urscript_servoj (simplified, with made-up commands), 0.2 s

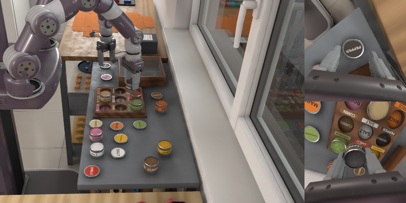R joints -27 34 18 86 0 42 -5, 453 14 117, -1 0 -100, -53 85 0, 49. L joints 35 29 30 106 0 16 -80, 338 381 35, 0 0 -100, 70 71 0, 70. Torso joints 694. Base. Camera 376 -1296 893, 11 83 -55, 99 -9 6
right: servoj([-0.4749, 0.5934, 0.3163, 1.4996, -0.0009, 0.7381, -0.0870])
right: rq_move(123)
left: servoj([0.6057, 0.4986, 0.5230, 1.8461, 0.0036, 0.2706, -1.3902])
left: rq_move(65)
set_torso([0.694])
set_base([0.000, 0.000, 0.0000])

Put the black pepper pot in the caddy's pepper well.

right: servoj([-0.5947, 0.6029, 0.3199, 1.4915, 0.0108, 0.7328, -0.1059])
right: rq_move(149)
left: servoj([0.6056, 0.4982, 0.5232, 1.8466, 0.0051, 0.2702, -1.3914])
set_base([0.000, 0.000, 0.0002])
